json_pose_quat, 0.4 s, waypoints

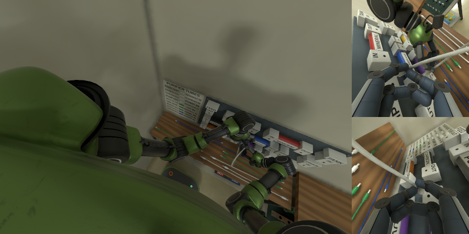R 494 -251 989, 39 84 -37, 48 16 86, 0, tips 0 5 138, 12 18 146, -12 -20 98. L 495 -237 1114, 31 -68 -67, -51 48 -72, 0, tips 0 1 139, 12 -12 145, -12 22 98. Base. Camera 92 30 1795, 43 24 -87, 49 -87 0
{"right": {"position": [0.494, -0.251, 0.989], "rotation": [0.017, 0.330, 0.761, 0.559], "gripper": 0.000, "thumb": [0.000, 0.005, 0.138], "index": [0.012, 0.018, 0.146], "middle": [-0.012, -0.020, 0.098]}, "left": {"position": [0.495, -0.237, 1.114], "rotation": [0.032, -0.312, 0.859, -0.406], "gripper": 0.000, "thumb": [0.000, 0.001, 0.139], "index": [0.012, -0.012, 0.145], "middle": [-0.012, 0.022, 0.098]}, "base": [0.000, 0.000, 0.000]}

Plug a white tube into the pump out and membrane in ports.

{"right": {"position": [0.494, -0.249, 0.990], "thumb": [0.000, 0.019, 0.130], "index": [0.012, -0.010, 0.132], "middle": [-0.012, -0.022, 0.098]}, "left": {"position": [0.495, -0.235, 1.114], "thumb": [0.000, -0.007, 0.136], "index": [0.012, 0.011, 0.132]}, "base": [0.000, -0.001, -0.001]}
